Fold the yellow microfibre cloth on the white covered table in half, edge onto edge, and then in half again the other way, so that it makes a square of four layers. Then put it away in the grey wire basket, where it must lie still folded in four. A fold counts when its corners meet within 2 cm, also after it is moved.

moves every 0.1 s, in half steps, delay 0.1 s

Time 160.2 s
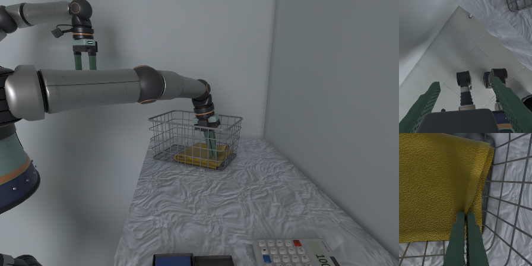C515 R516579480524597502590478462003e468514415 L404523491501600500577500436080e334472501

R511488495498500498500
R513500495
R511510495498500498500
R504516498
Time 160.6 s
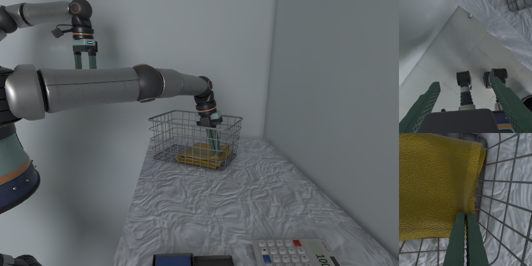C515 R518579479525597501590477462003e468514416 L404523491501600500577500436080e334472501

R502510498
R502502500
hold
hold
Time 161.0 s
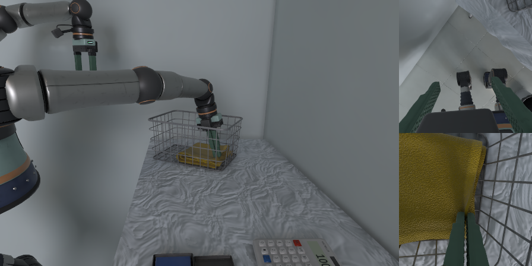C515 R519580479526597501590477462003e468515416 L404523491501600500577500436080e334472501

R500500500500500500519
R500498500
R500496500
hold
